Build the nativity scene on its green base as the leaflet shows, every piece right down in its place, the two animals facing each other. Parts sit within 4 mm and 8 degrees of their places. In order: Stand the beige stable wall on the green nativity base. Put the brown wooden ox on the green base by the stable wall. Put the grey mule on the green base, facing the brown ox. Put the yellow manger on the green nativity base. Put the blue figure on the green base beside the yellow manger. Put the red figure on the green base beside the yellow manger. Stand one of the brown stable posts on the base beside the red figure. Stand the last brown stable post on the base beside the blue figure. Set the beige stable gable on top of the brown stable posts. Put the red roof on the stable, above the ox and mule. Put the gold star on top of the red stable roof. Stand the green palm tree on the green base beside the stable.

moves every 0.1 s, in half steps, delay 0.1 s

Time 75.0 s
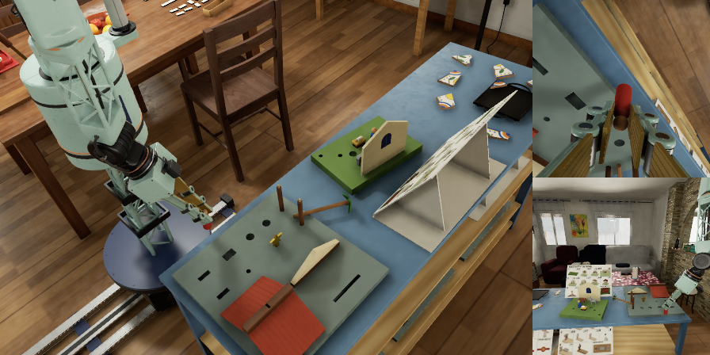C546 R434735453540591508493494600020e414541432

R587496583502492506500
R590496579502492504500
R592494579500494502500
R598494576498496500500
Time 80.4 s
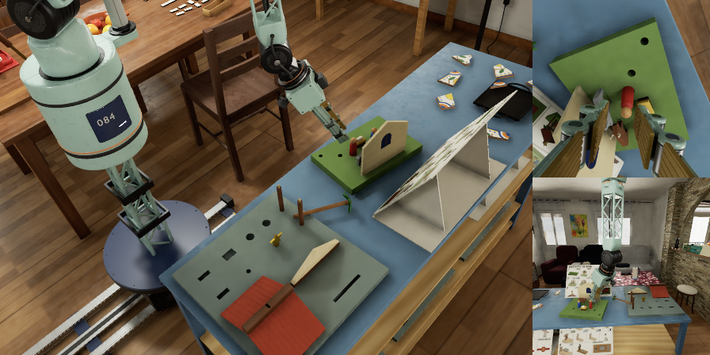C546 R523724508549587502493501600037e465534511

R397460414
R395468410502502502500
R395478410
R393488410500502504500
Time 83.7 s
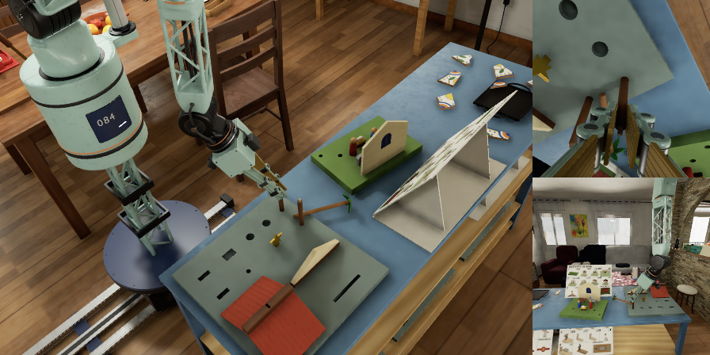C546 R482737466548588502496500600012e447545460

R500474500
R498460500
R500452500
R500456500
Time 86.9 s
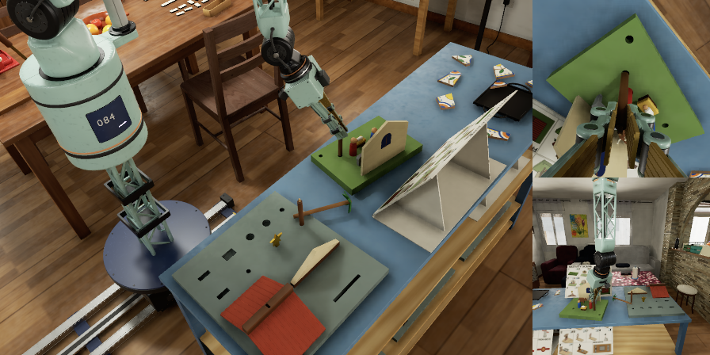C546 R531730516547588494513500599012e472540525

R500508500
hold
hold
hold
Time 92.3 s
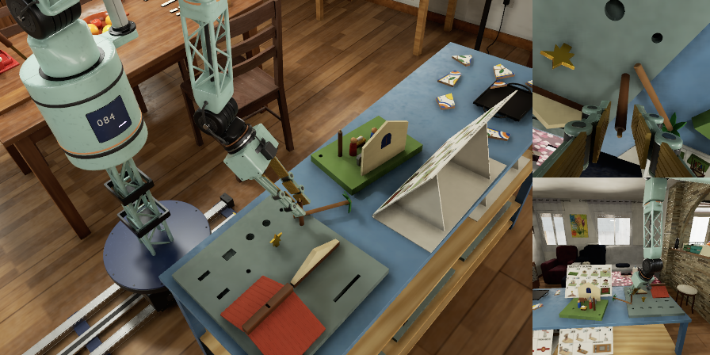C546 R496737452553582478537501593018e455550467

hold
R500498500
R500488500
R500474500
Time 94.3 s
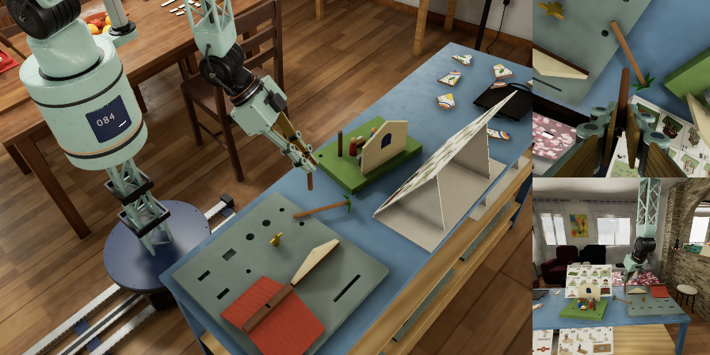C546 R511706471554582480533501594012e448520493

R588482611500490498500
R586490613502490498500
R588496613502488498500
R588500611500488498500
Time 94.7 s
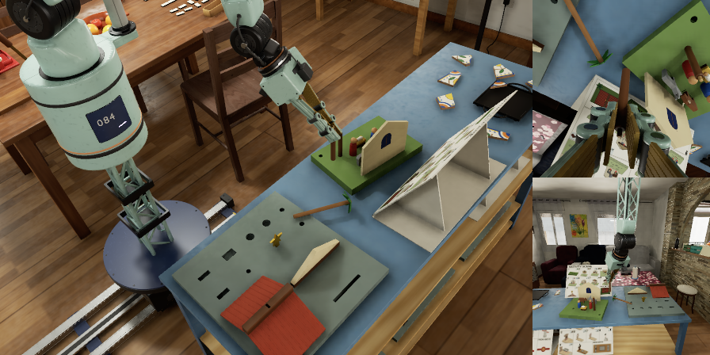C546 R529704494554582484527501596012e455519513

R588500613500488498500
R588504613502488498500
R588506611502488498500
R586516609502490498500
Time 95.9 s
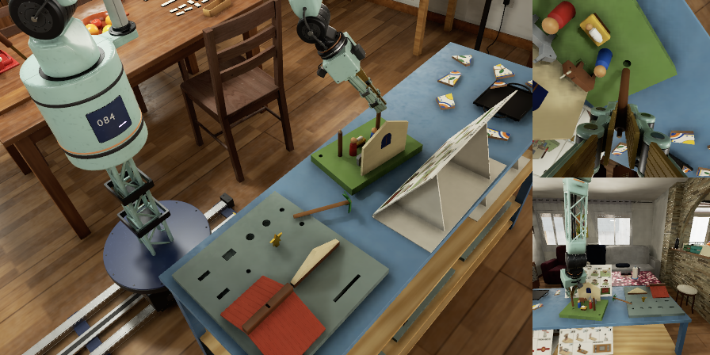C546 R564729539557582491514501599012e478547547

R498508498
hold
hold
R500506500
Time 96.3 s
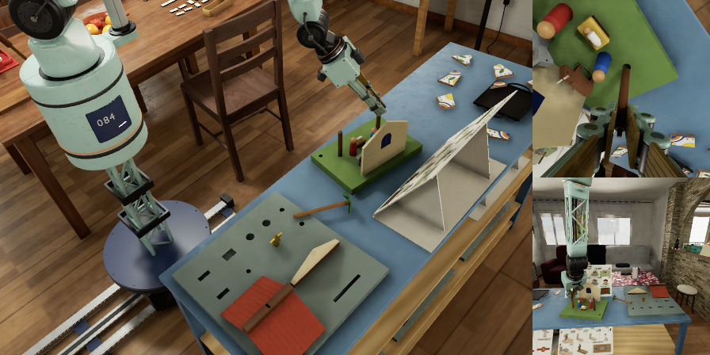C546 R564729539557582492514501599012e479547546

R498512500
R498512500
R500508500
R500508500
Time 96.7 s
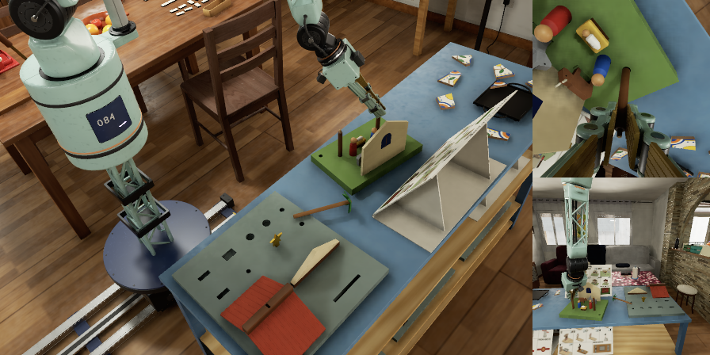C546 R564731539557582492514501599012e480549546

R500510500
hold
hold
hold
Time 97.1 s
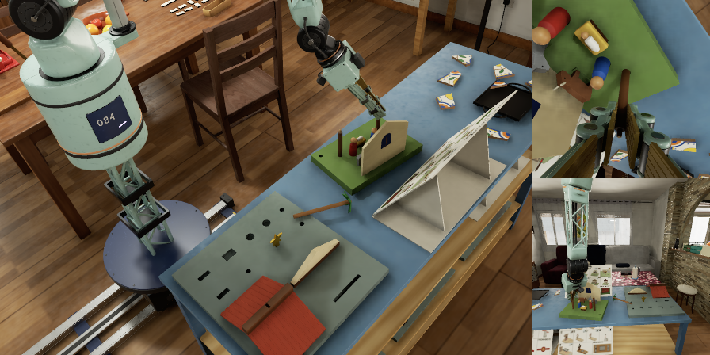C546 R563732539557582492514501599012e480550546

R500506500
R500514500
R500518498
R500516500
R500510500
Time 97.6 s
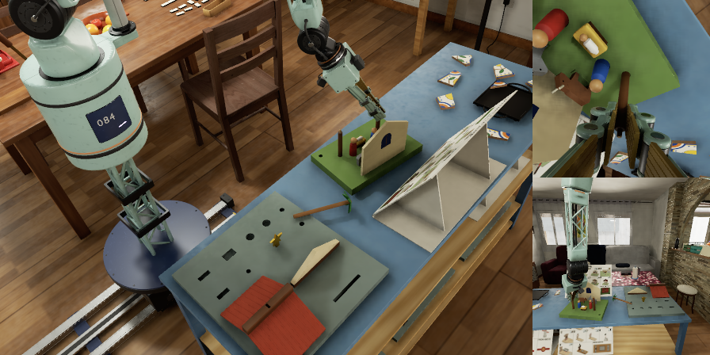C546 R564735539557582492514501599012e481553546

hold
hold
R500506500500500500523
hold
hold
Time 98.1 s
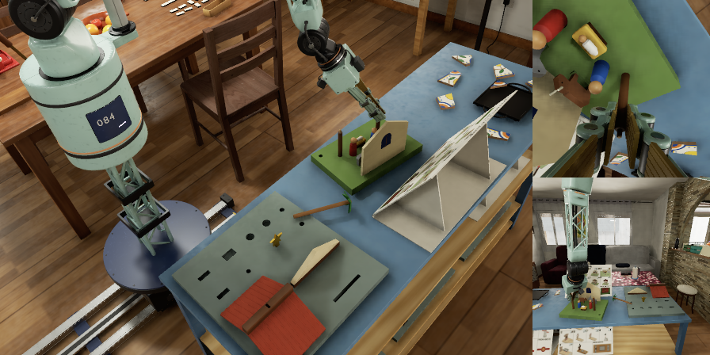C546 R564735539557582492514501599013e482553546

R500504500
hold
hold
R494490500
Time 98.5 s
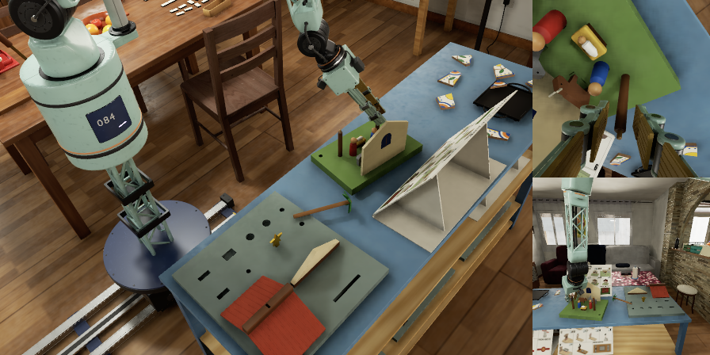C546 R564736539557582492514501599036e482553546

R484472501
R466448500
R450428497500498500500
R440426469500494500500
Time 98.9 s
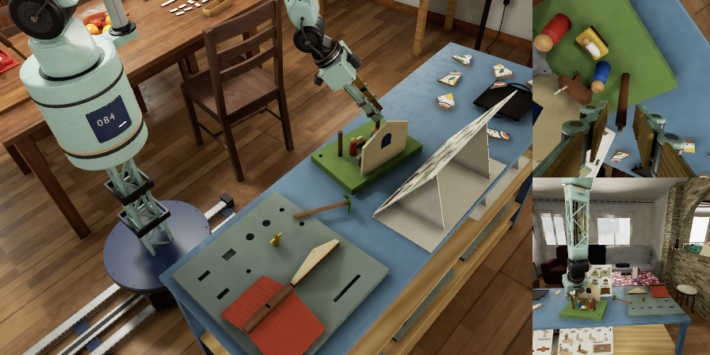C546 R559729539557582492514501599036e477544546

R438438424500490502500
R442456387500484502500
R445464371502480502500
R445468373502476502500
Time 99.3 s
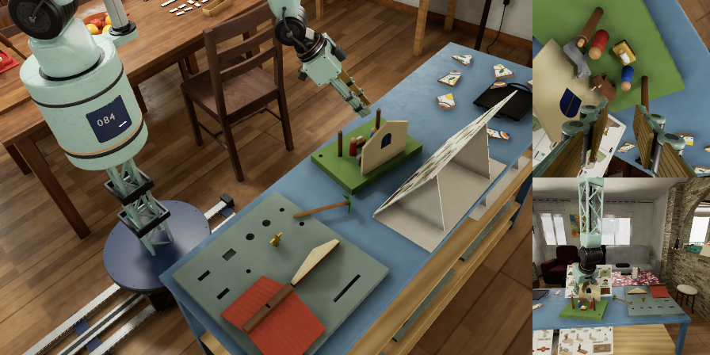C546 R546716523558581495505502600036e468532527

R447472377502476502500
R449474383502476502500
R450478387502474502500
R452482389502474502500
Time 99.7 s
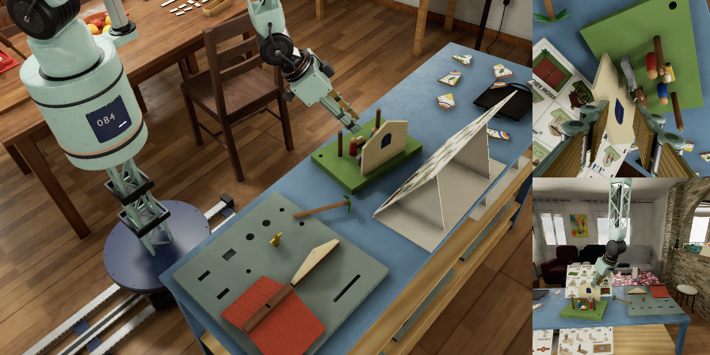C546 R536710499558582506489501599036e457527501

R452490389502474500500
R452496389502474500500
R452504389502474500500
R452512387500474500500
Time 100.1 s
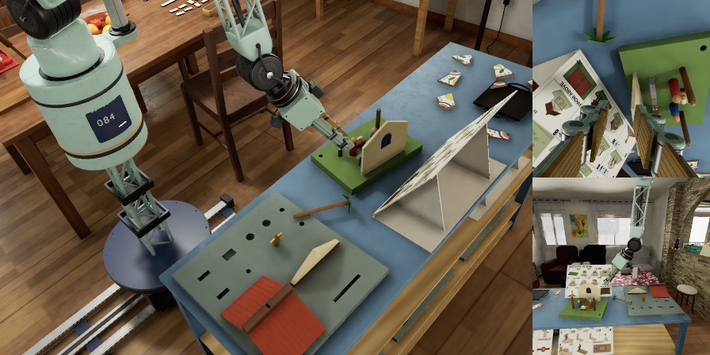C546 R526708476555582516470501595036e446528478

R450518385500472500500
R447528379500472502500
R445538373500470502500
R445544373500472500500
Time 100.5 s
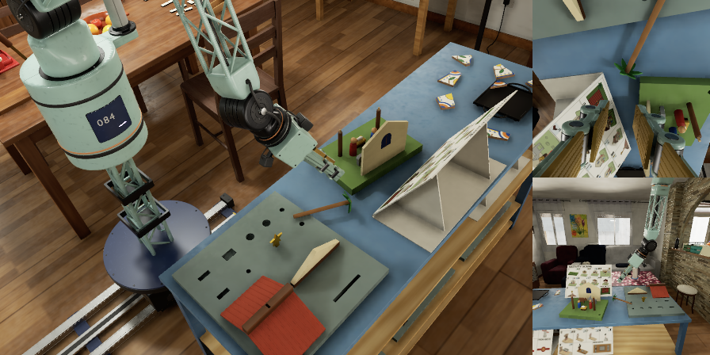C546 R516713452551582527452501588036e437537456

R445546375500474500500
R445548375500476500500
R447550377498480500500
R454552389498484500500
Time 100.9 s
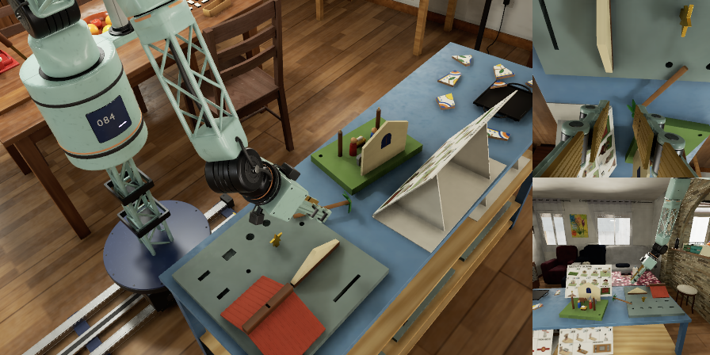C546 R504722425544581538436499577036e428553435

R465550410498488500500
R485546447
R503538484
R510524505
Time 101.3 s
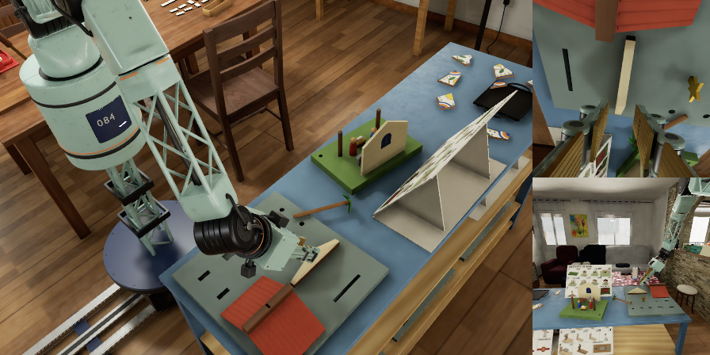C546 R498733409541581542430499571036e425566426

hold
hold
hold
hold
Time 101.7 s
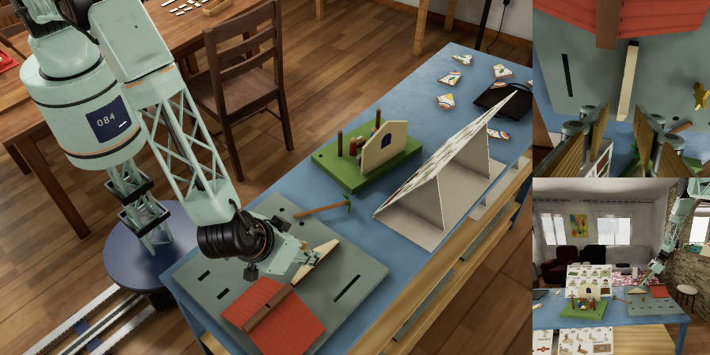C546 R499734410541582540430500572036e426565427

hold
hold
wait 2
R507516510
R513532521
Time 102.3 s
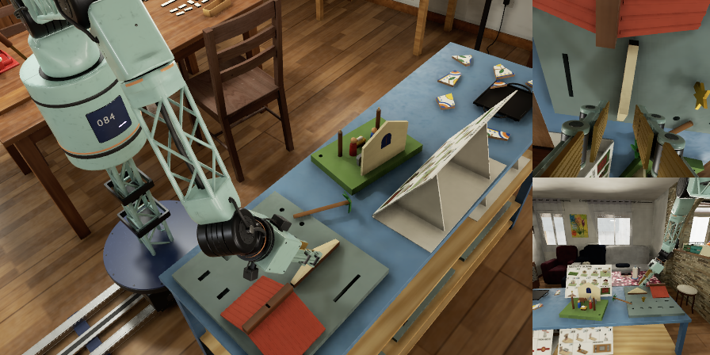C546 R499734410541582540431500572036e427566427

R518546527
R521546525
R517536519500500500500
R513526515
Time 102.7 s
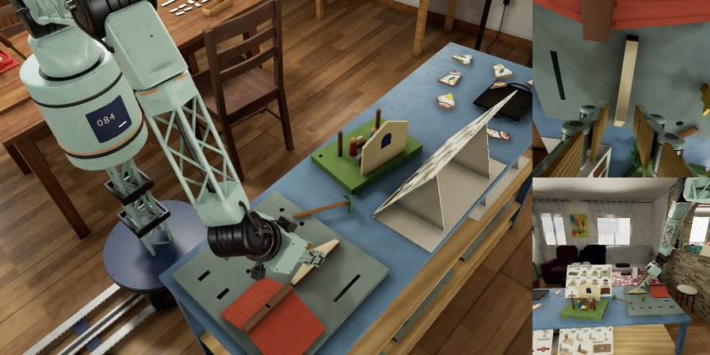C546 R503743415541582540430500572036e432573428

R506512506
hold
hold
hold
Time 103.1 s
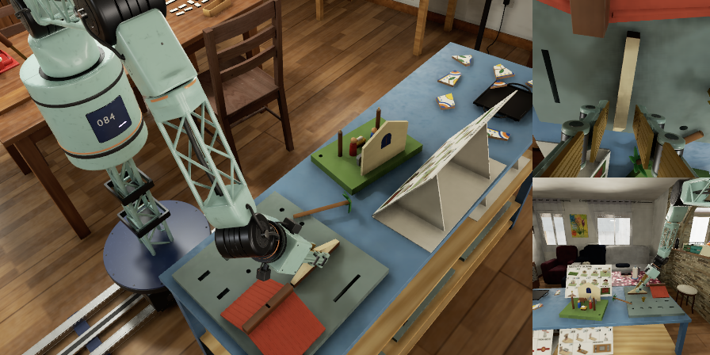C546 R504746417541582540430500572036e432574428

R500500500498500500464
hold
hold
hold
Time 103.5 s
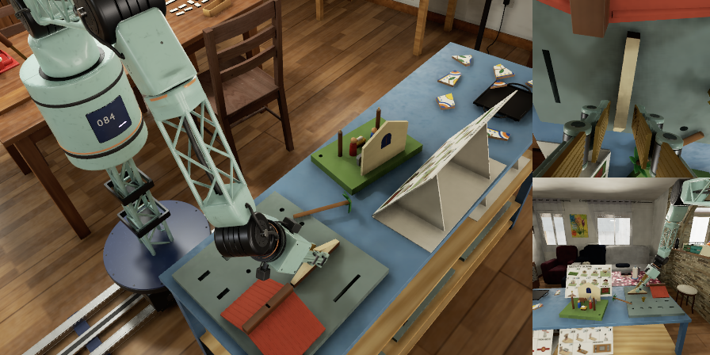C546 R504745417541582540430500572013e432573428

hold
hold
R500498500
R500482500
R500466500
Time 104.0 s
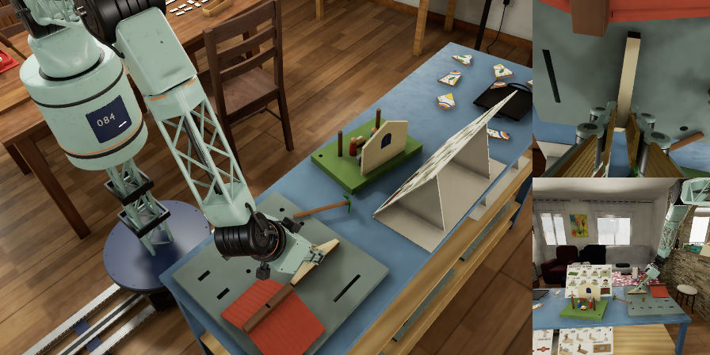C546 R504743416541582539430501572013e432572428

R500458500
R500466502
R502480500
hold
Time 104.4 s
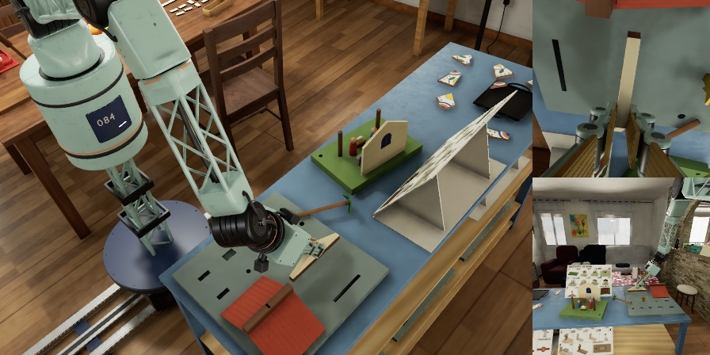C546 R504737417541582539430501572013e431566430

hold
hold
hold
hold
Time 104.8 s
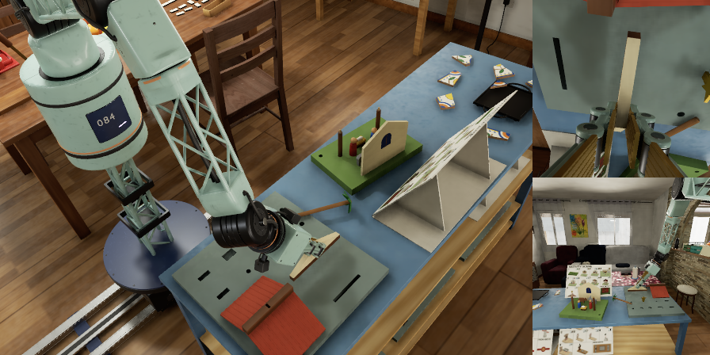C546 R504738417541582540430500572013e431567430

R501486514
R502474534
R506466570500502500500
R508466603500502502500
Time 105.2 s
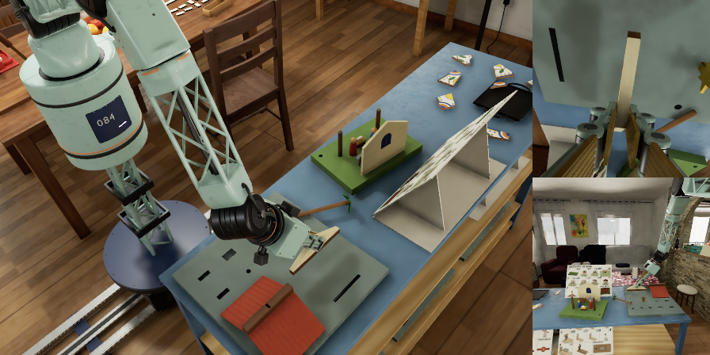C546 R505733426542582539431501573013e432561434

R511468627502502502500
R512466635502502502500
R516468635504504502500
R520468635
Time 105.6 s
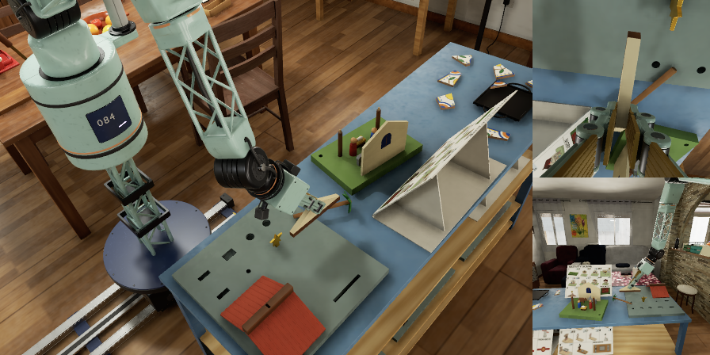C546 R508726454543583536434501575013e439547449

R526468634504502500500
R535468632504504500500
R543468631504506500500
R553468627504506500500
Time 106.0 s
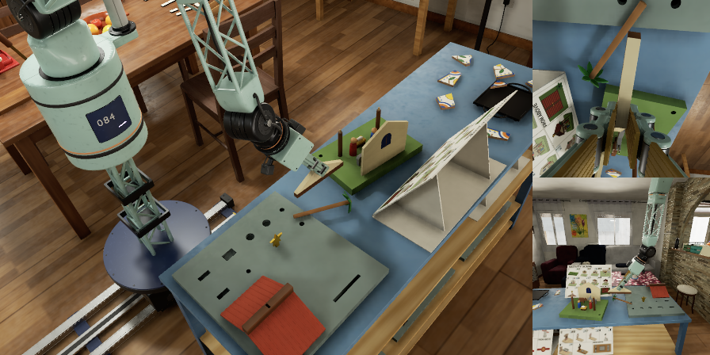C546 R514720477544582535437500578013e448538468

R561468622502504500500
R569468616502504500500
R576468612502504498500
R580468609502506498500
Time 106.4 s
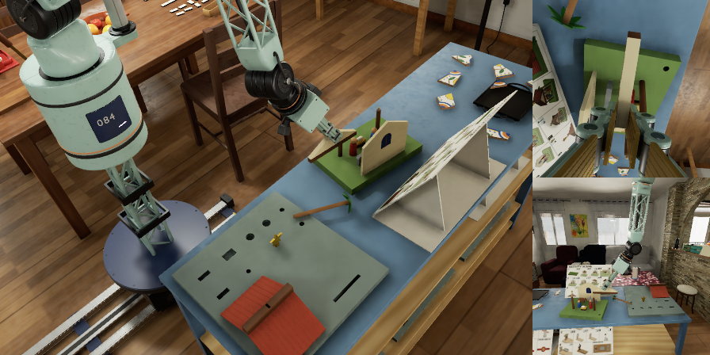C546 R528714502545583534440499580013e456532489

R580468605
R578474601502504498500
R567492586
R552508567500502496500
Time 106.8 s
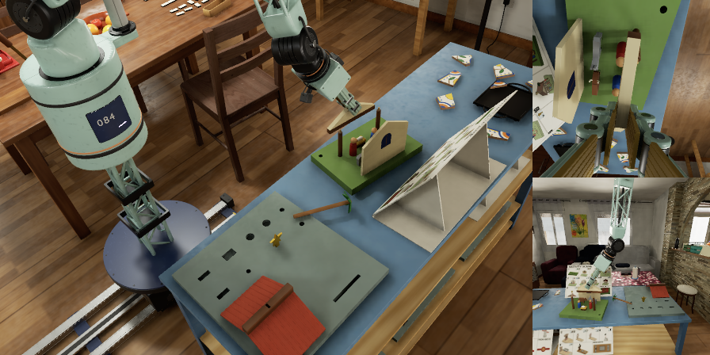C546 R543709522545583533442499582013e462530508

R530522538
R511528513
R502518498
hold
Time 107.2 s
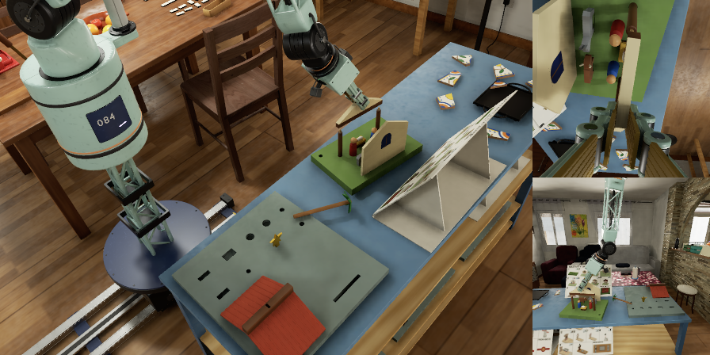C546 R547714528547582533443499582013e466534511

hold
hold
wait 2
R500502498
R498502498
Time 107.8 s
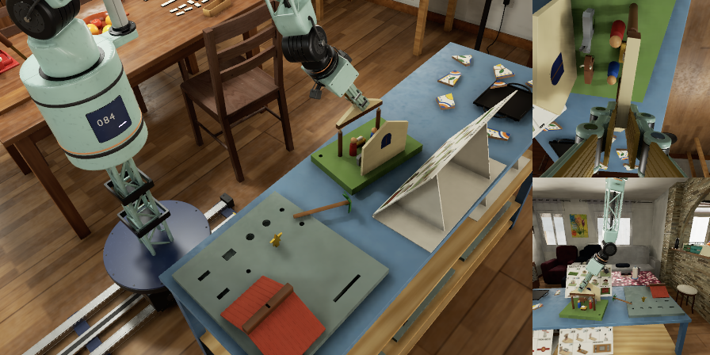C546 R547714527547582533443500582013e466535511

hold
hold
hold
hold
R504500500500502500500
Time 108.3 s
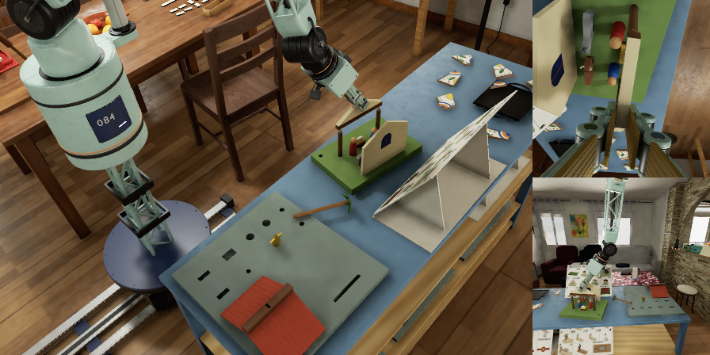C546 R547714527547582533443499582013e466535511

R506502500
R504506502
R500506500
R500506500
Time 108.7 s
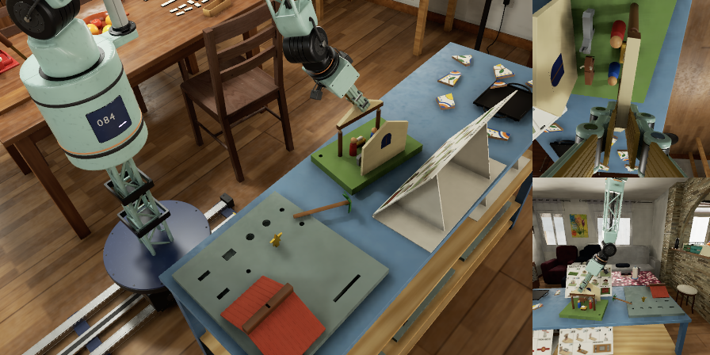C546 R548715527547582533443499582013e467536511

R500506500
R500508500
R500508500
R500506500
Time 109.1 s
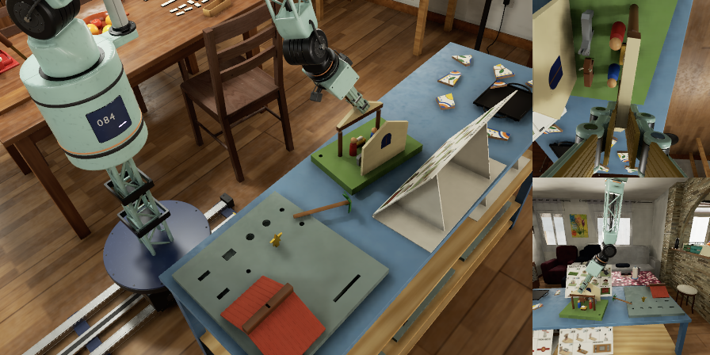C546 R548717527547582533443499582013e468537511

hold
hold
hold
R500502500
R500506500
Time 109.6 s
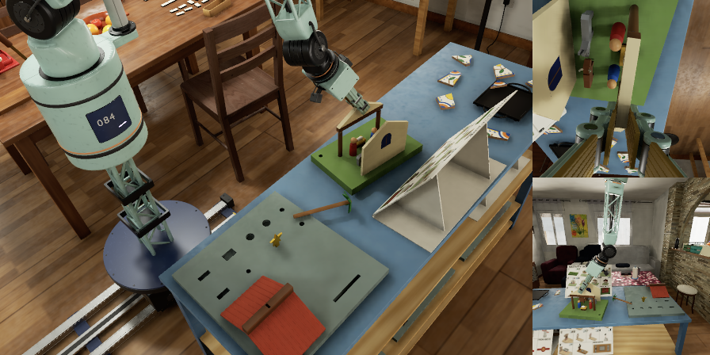C546 R548717527547582533443499582013e468537511

R500510500
R500510500
hold
hold
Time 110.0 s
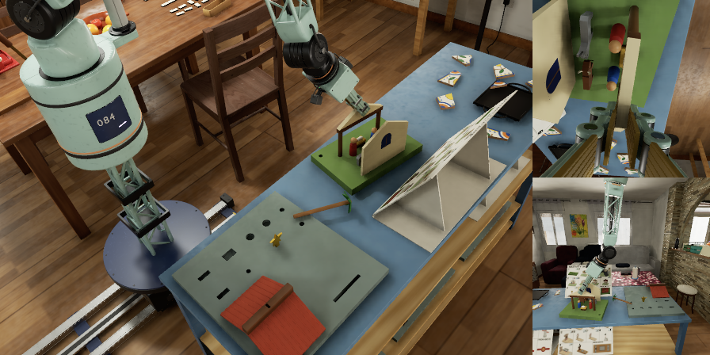C546 R548719527547582533443499582013e468538511

hold
R500502500500500500527
hold
hold
R500502500
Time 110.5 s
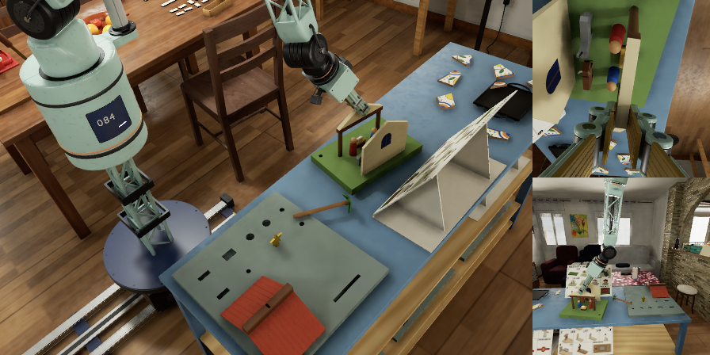C546 R548719527547582533443499582036e469539511

hold
hold
R496492496
R486474491
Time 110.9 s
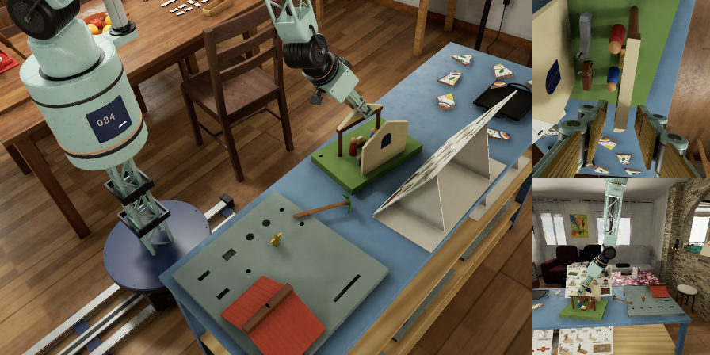C546 R547718527547582533443500582040e468538511

R475450483
R463428476
R463410476
R477392483
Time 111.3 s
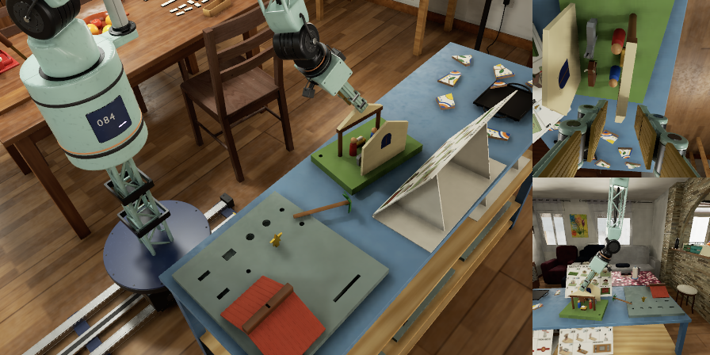C546 R541705523548582532444500583040e459526509

R490390493
R496398498
R500418500
R500440500
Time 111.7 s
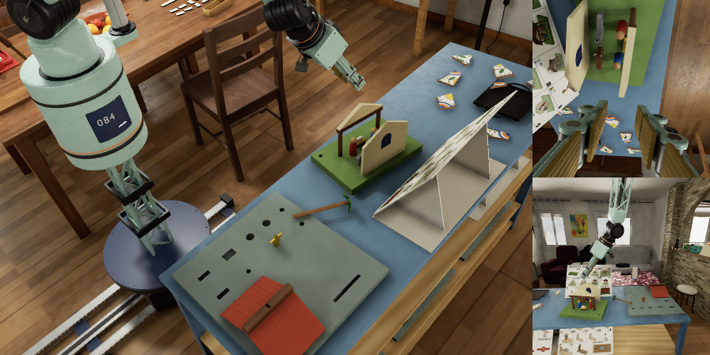C546 R539684522547582532444500583040e447511512

R502466502
R502486502
hold
hold
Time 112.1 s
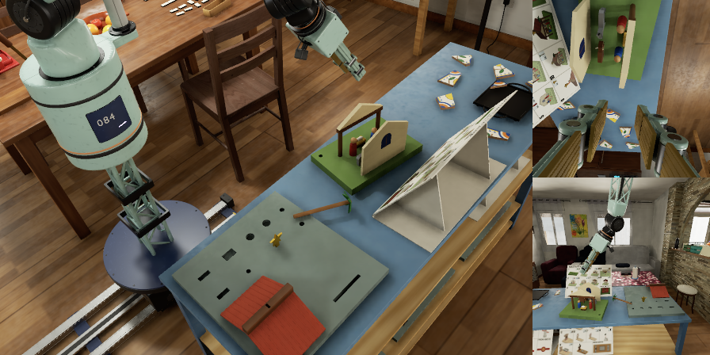C546 R540680522547582532443500582040e444508513

hold
R500500498500502500500
R505504490500504500500
R509508474500510502500
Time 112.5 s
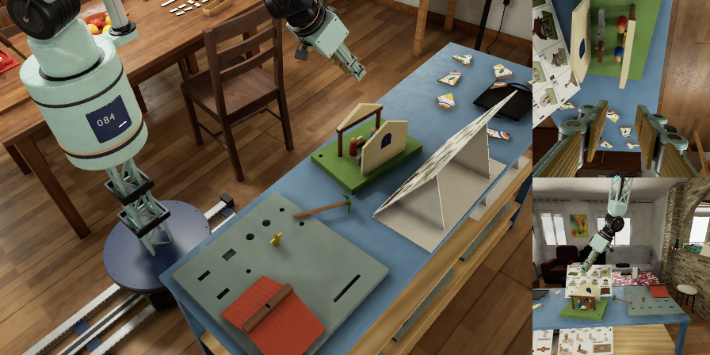C546 R540680521547582532445499584040e444508512

R517516455500518504500
R522520437500528506500
R525526417498536506500
R528532399496542506500
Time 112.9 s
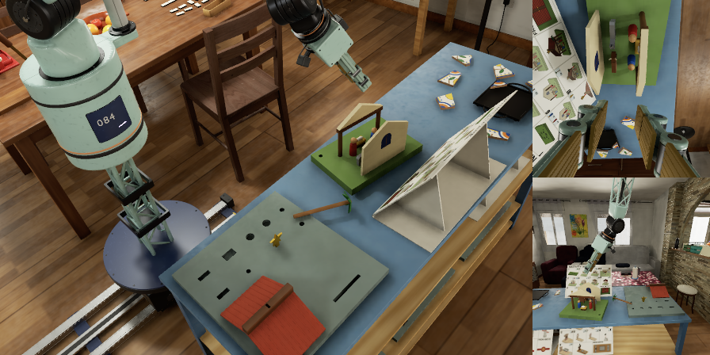C546 R544684509549584524460497592040e446511509

R527536381496550508500
R524538365496558508500
R517540351496566508500
R507544338496572508500
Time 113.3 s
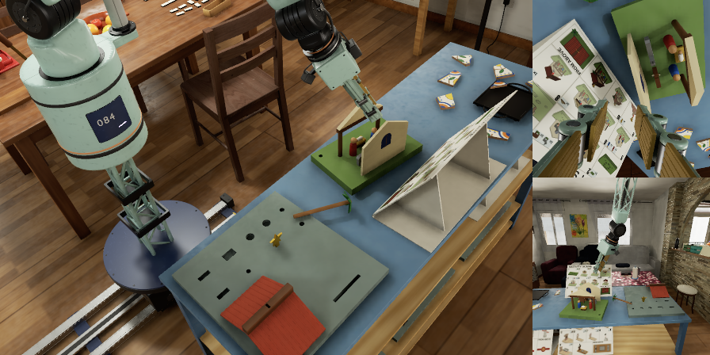C546 R548692482549587505497496600040e450518502

R496544329496578508500
R484542323494582506500
R472540322494584506500
R462536324494588506500
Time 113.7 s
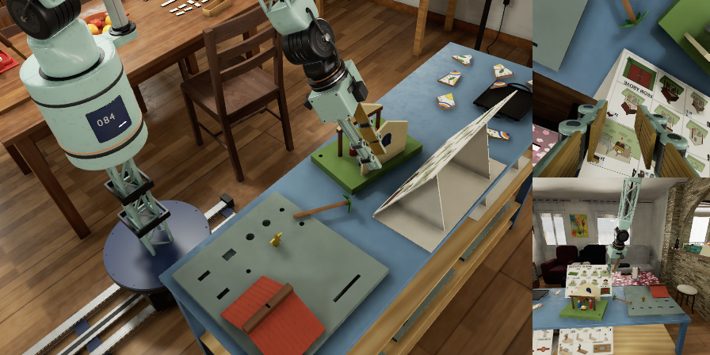C546 R544703448540589481550496587040e453527492

R448536329494590506500
R431536338492590506500
R416538353490588505500
R405536368488588503500
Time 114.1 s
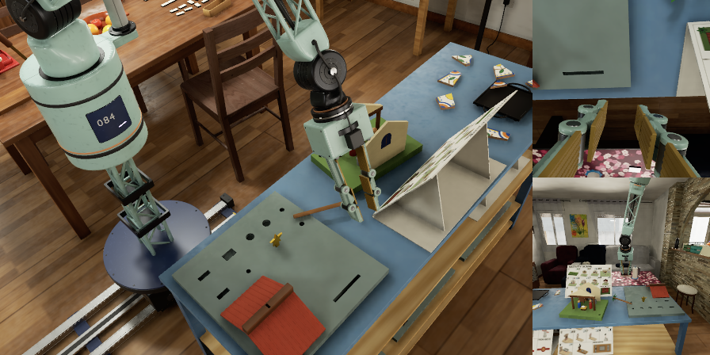C546 R530711415519590461591499542040e456538481

R398534386488586503500
R393532402488582505500
R395530418488576505500
R399528436486572505500
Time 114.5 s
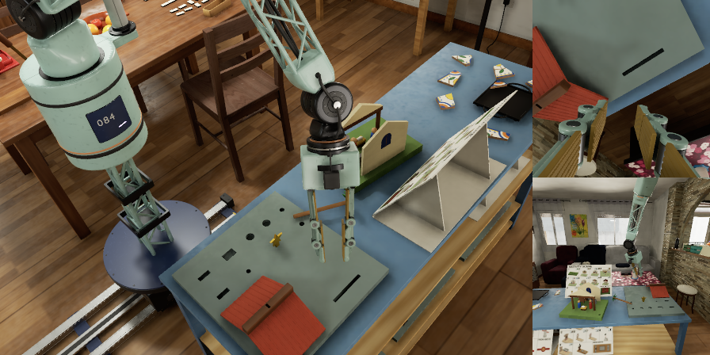C546 R507719393490588454598501480040e456548471

R405524450486566505500
R414522463488558507500
R421518471490552507500
R431514480490546505500
